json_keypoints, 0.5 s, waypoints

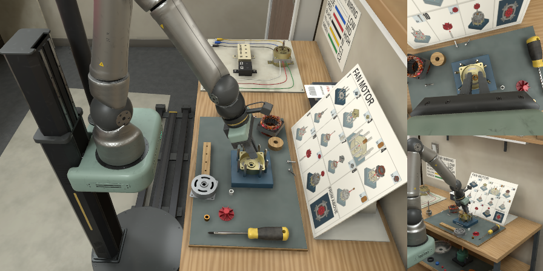R 440 -58 105, 40 -6 -91, -14 -99 0, 13. Base. Camera 341 -717 802, -5 72 -69, 100 5 -2
{"arm": {"points": [391.1, -50.7, 214.8, 441.9, -41.4, 105.2, 437.1, -74.2, 105.2]}, "base": [0.0, 0.0, 0.000]}

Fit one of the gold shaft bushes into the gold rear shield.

{"arm": {"points": [391.7, -43.9, 181.2, 442.1, -35.3, 71.6, 438.3, -65.1, 71.6]}, "base": [-0.1, 0.2, 0.000]}
